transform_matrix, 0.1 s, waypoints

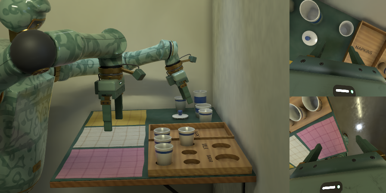R 457 -106 167, 0 0 -100, 0 -100 0, 110. L 617 423 115, 34 11 -93, 32 -95 0, 74. Base. Camera 751 -1174 467, -18 96 -21, 98 18 -4
right matrix: 1.000 0.000 -0.001 0.457 0.000 -1.000 0.000 -0.106 -0.001 0.000 -1.000 0.167; gripper: 0.110
left matrix: 0.887 0.316 0.336 0.617 0.294 -0.949 0.115 0.423 0.355 -0.003 -0.935 0.115; gripper: 0.074
base: 0.000 0.000 0.000

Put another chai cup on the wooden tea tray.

left matrix: 0.890 0.310 0.336 0.618 0.291 -0.951 0.106 0.423 0.352 0.003 -0.936 0.115
base: 0.024 0.006 -0.014
